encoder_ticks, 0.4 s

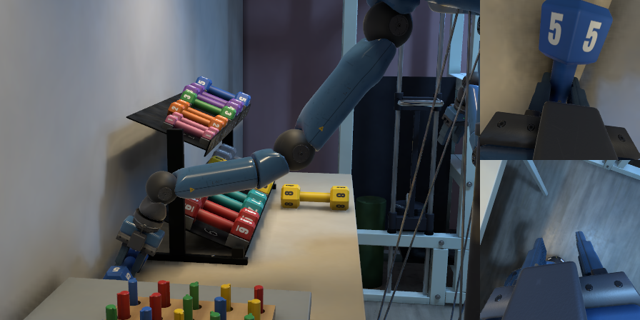R joints 42 -8 140 14 -106 -23, 370 -400 214, 46 -11 -88, -20 -98 1, 49. L joints 71 33 51 9 -60 68, 319 800 27, 27 33 -91, 56 71 42, 30. Torso joints 645. Base. Camera -996 1357 587, 81 -54 -21, -56 -83 0
2523,1958,3640,2209,840,1781,49,2852,2419,2632,2155,1360,2820,30,645,0,0,2048

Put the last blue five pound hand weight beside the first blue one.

2531,1957,3635,2214,843,1775,49,2852,2394,2809,2142,1222,2840,0,646,0,0,2048
